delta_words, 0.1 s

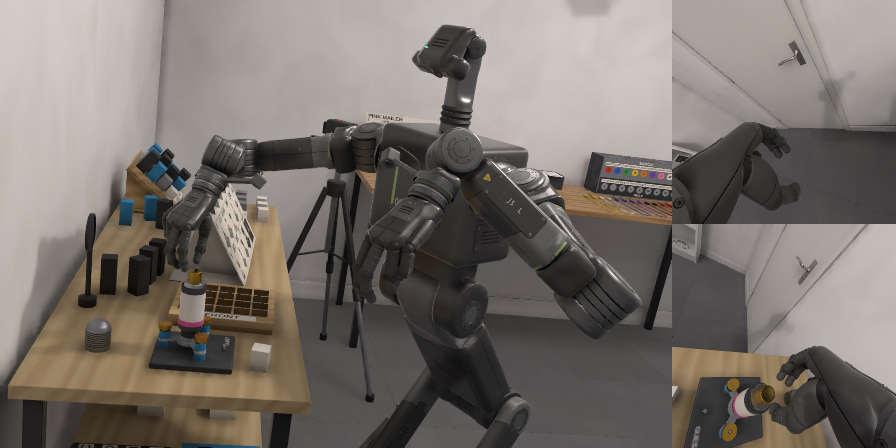R -222 489 1325, 0 100 0, -45 0 -89, 32, tips 15 22 124, 23 70 126, 5 69 125, -10 43 57, -22 41 52. L 115 360 967, -1 100 0, 67 0 74, 45, tips 15 -17 124, 24 -76 125, 6 -77 125, -10 -40 66, -21 -39 59. Base. Camera 690, 4 27 96, 99 -14 0

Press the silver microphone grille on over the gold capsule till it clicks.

R left 45 down 6 near 5 tipaway 0 open 28t500485501i500516500m501517501r500496505l500499503 L right 0 tipaway 0 open 1t500500500i500500500m500499500r500500499l501500500 B500500500
